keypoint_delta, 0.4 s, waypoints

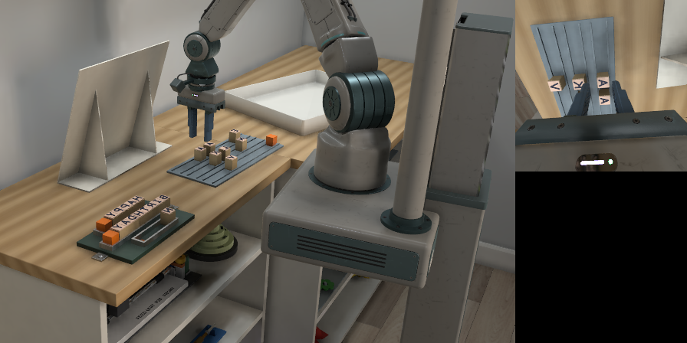R -108 627 1640, 0 100 -1, -86 1 51, 34. Base. Camera 1505, 2 40 92, 100 -5 0

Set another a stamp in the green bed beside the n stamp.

R500513505501501502501500502 B500500500
